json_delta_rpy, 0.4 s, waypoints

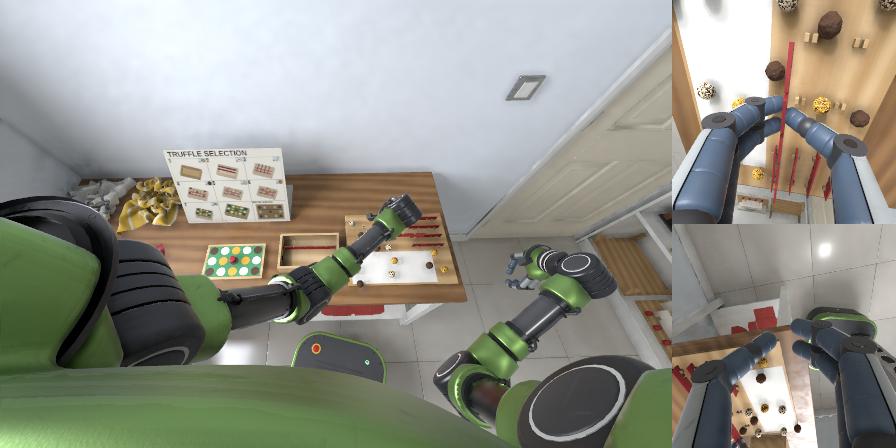R 454 -451 966, 0 0 -100, -98 -18 0, 13, tips 0 -16 145, 12 15 147, -12 15 147. L 546 -66 899, -10 -2 -100, 96 26 -10, 0, tips 0 8 145, 12 -7 146, -12 -7 146. Base. Camera 98 13 1709, 48 12 -87, 23 -97 0

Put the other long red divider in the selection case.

{"right": {"position": {"x": 0.2, "y": -0.1, "z": -0.1}, "rotation": {"roll": -0.1, "pitch": 0.0, "yaw": 0.0}, "thumb": {"thumb_x": 0.0, "thumb_y": 0.1, "thumb_z": 0.6}, "index": {"index_x": 0.0, "index_y": 0.3, "index_z": 0.1}, "middle": {"middle_x": 0.0, "middle_y": 0.3, "middle_z": 0.1}}, "left": {"position": {"x": -67.6, "y": 149.8, "z": -2.5}, "rotation": {"roll": 1.7, "pitch": 0.7, "yaw": 0.0}, "thumb": {"thumb_x": 0.0, "thumb_y": -8.6, "thumb_z": -4.4}, "index": {"index_x": 0.0, "index_y": 7.6, "index_z": -3.8}, "middle": {"middle_x": 0.0, "middle_y": 7.7, "middle_z": -3.8}}, "base": {"forward": 0.0, "left": 0.1, "turn_left": 0.0}}
